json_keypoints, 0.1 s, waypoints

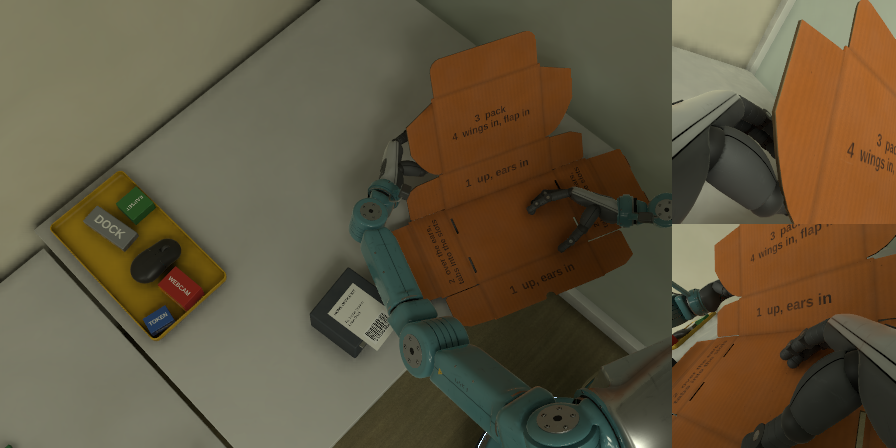R 481 -50 783, -15 92 -36, 99 16 0, 83, tips 15 -3 125, 22 96 126, 9 93 125. L 699 114 854, 3 -96 -26, -100 -3 -1, 41, tips 14 -18 124, 21 -74 126, 4 -75 125. Base. Camera 74 564 2180, 38 -14 -92, -38 -93 -1
{"right": {"points": [499.1, -160.3, 826.2, 430.1, -58.4, 782.9, 531.5, -41.4, 783.1], "thumb": [14.9, -3.1, 124.7], "index": [21.7, 96.0, 125.8], "middle": [8.8, 93.4, 125.1]}, "left": {"points": [694.6, 230.1, 884.8, 668.0, 113.4, 853.3, 729.1, 115.3, 853.8], "thumb": [14.0, -18.3, 124.2], "index": [21.0, -74.2, 125.7], "middle": [4.3, -74.6, 125.2]}, "base": [0.0, 0.0, 0.000]}

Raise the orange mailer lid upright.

{"right": {"points": [500.1, -158.2, 816.0, 425.5, -58.6, 773.0, 531.9, -39.6, 768.6], "thumb": [14.8, -3.1, 124.7], "index": [21.2, 96.7, 125.7], "middle": [-7.6, 104.5, 125.5]}, "left": {"points": [692.5, 229.4, 888.5, 665.6, 112.6, 856.8, 728.0, 114.9, 857.1], "thumb": [17.3, -17.9, 124.1], "index": [21.0, -74.5, 125.7], "middle": [4.3, -73.6, 124.6]}, "base": [-0.3, 0.0, 0.000]}
